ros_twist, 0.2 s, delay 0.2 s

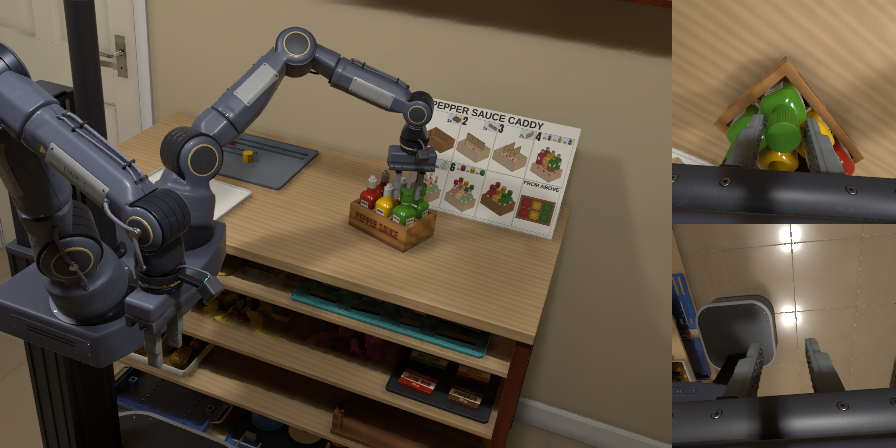R 350 -330 242, 0 0 -100, 0 -100 0, 40. L 472 520 141, 0 0 -100, -91 -42 0, 39. Base. Camera 857 -1023 962, -30 81 -50, 92 38 7

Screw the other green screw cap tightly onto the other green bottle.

right_twist: {linear: {x: 0.000, y: 0.000, z: 0.000}, angular: {x: 0.00, y: 0.00, z: 0.00}}
right_gripper: {position: 0.040}
left_twist: {linear: {x: 0.001, y: 0.004, z: -0.001}, angular: {x: -0.01, y: -0.01, z: 1.93}}
left_gripper: {position: 0.039}
cmd_vel: {linear: {x: 0.000, y: 0.000}, angular: {z: 0.00}}
